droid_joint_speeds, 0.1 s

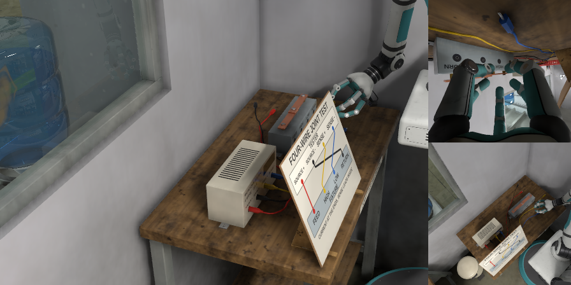R joints 58 51 116 -113 -63 -17, 431 -201 97, 56 64 -52, -10 68 73, 42, tips 0 -29 147, 28 -9 147, 17 23 147, -17 24 147, -27 -9 147. Torso joints 756. Base. Camera -12 1611 1069, 38 -77 -51, -91 -42 -5

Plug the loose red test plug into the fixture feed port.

[0.00, -0.09, 0.33, 0.89, -0.03, -0.30, 0.74, 0.000, 0.000, 0.000, 0.000, 0.000, 0.000, 0.000, 0.000, 0.000, 0.000, 0.000, 0.000, 0.000, 0.000, 0.000, 0.000, 0.000, 0.000, 0.00]
